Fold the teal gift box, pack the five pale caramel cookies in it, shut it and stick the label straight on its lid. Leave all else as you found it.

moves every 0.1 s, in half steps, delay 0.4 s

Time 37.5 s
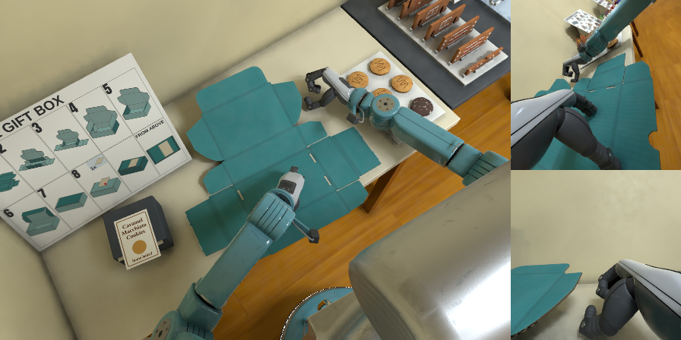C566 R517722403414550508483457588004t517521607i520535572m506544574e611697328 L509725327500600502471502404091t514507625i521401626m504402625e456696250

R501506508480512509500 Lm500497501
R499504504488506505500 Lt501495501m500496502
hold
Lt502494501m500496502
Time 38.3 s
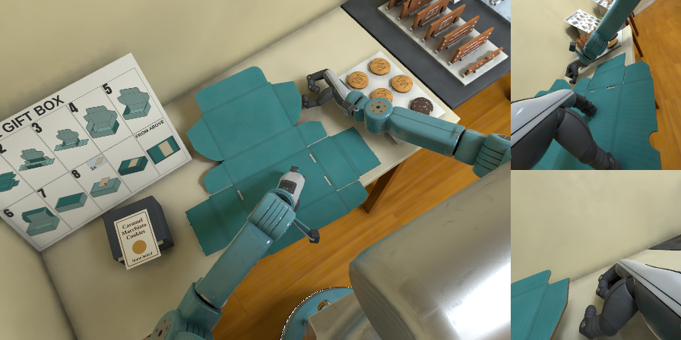C566 R517724406409540509503484599004t517521607i520535572m506544574e614691335 L509725327500600502471502404092t514508623i521401625m504402625e456696250

R441504474494488498500 Lt502492502m500494501
R433506471493484496500
R439494468491480498500
R451474465491480498500 Lt502492501
R476452460494484498500e518430551
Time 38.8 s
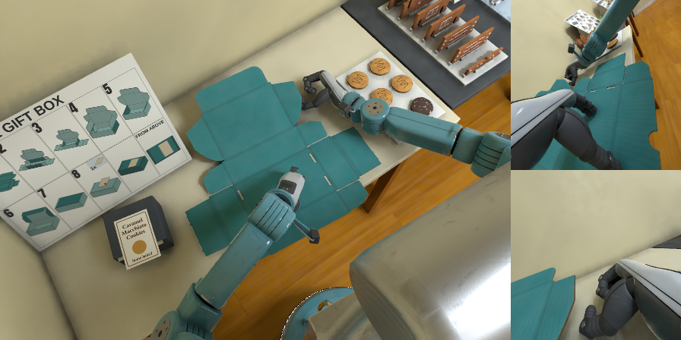C566 R513724404409540507501486599004t517521607i520535572m506544574e612690337 L509725327500600503471502404091t515507624i521401625m504402625e455696250

R501432452500490497500e542414553 Lm501494501
R526430441505496497500e560424537
R539440428511498499500e567452513
R542454421518498500500
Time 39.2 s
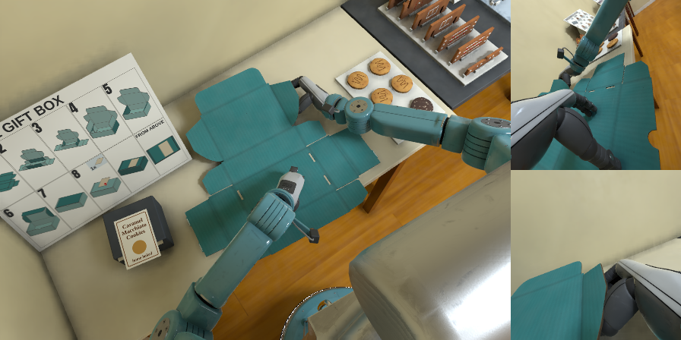C566 R501722396409542492488491599003t516521607i520535572m506544574e607684343 L509725327500600502471502404091t515506624i521401625m503401625e455696250

R542470418526500500500 Lt501492502m502495501
R533488434520500501500
R518498463512500502500
R494506511497500500500
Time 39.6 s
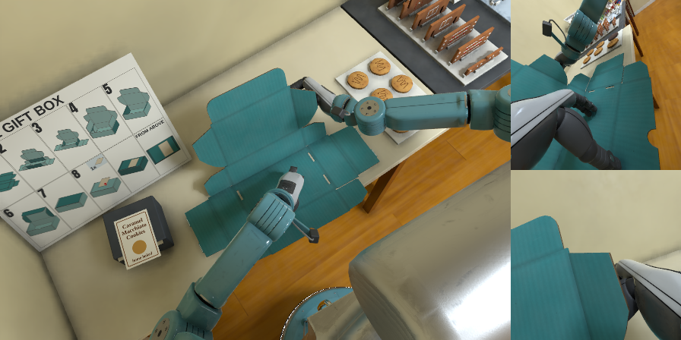C566 R505708383410543490483487598003t516522606i520535572m506544574e619670350 L508725327500600502472502404091t515506624i521401625m503401625e455696250

R469512560480500499500
R456522585474500500500
R456536585477500499500
R464544572483500499500 L501512496
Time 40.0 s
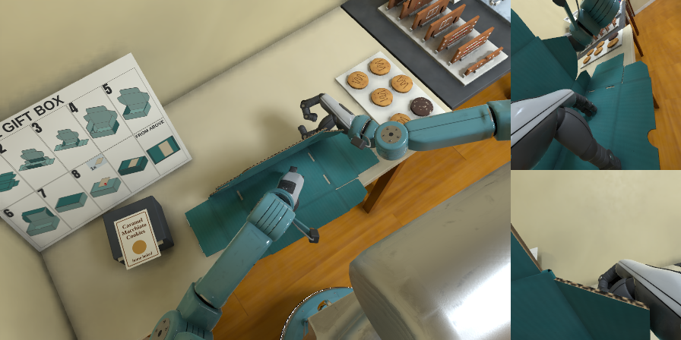C566 R512703369410544496483473595003t516522606i520535572m506544574e627670347 L508725327500600502472502404090t515506624i521401625m504400625e455696250

R473542555487500500500 L498482496
R485530534493502499500 L472468490497492500500m502497500
R496512515 L431472480500476500500t500502500m500502500
R499502502 L402488468498466499500t499506499m499504499
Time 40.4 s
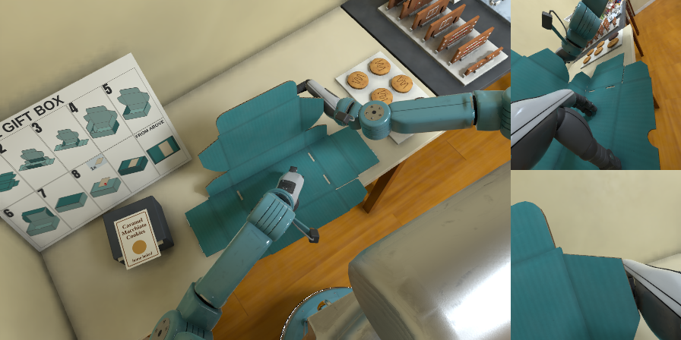C566 R504708383410543489482488598003t517522607i520535572m506544574e618670350 L508725327500600502472502404090t515506625i521401625m504400625e455696250

L393496466498464499500
L393500469500464500500t499504499m499503500
L393500469500462500500
L393500469500462500500
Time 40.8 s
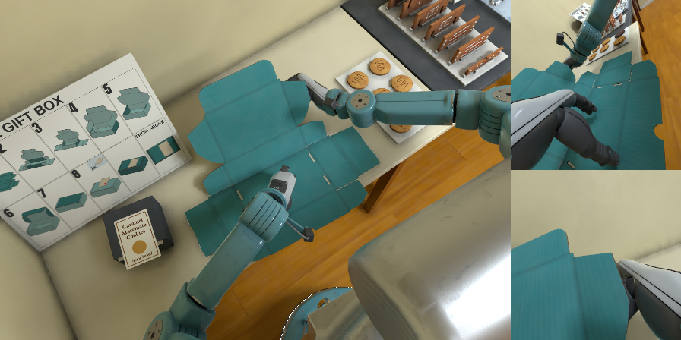C566 R500714391410542487483494598003t517522607i520535572m506544574e611673350 L504720326499600501477500403086t516499626i521401625m505396626e452694247

L393502469499462502500e467468442
L414514476499470502500
L444532483499482502500
L474540491500490500500
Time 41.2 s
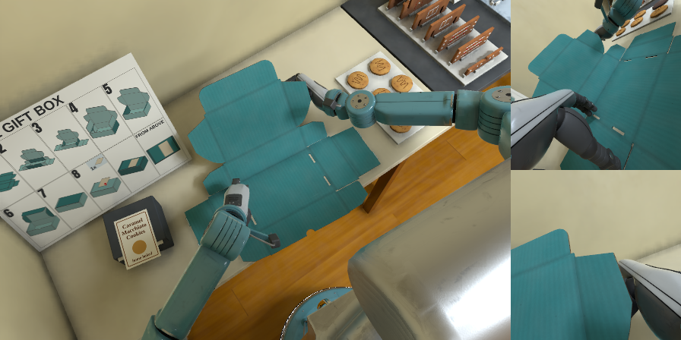C566 R500714391410543487483494598003t517521607i520535572m506544574e611673350 L478719318501600500508500400090t515505625i521401625m504401626e443690232

L491540498
L498532499499500502500m500499500
hold
L499530494m500496501
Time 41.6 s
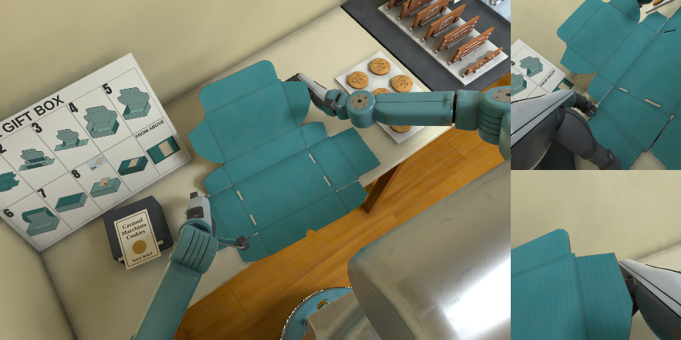C566 R500714391410543487483494598003t517521607i520535572m506544574e611673350 L460722312500600500529500404090t515506625i521401625m504401626e439685222

Lt500498500
Lm499495501
Lt500497500m499494501
hold
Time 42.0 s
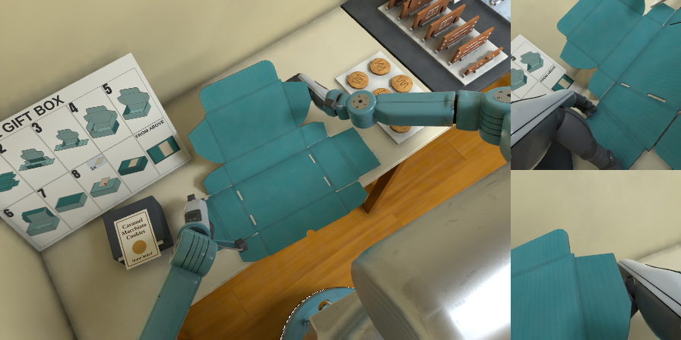C566 R500714391410542487483494598003t517521607i520535572m506544574e611673350 L458725313500600502531502405090t515507624i521401625m504404624e439686221

R497500500 Lt500496501m499493502
Lm499493502
Lm499492502
Lt500496501
Lm499491501
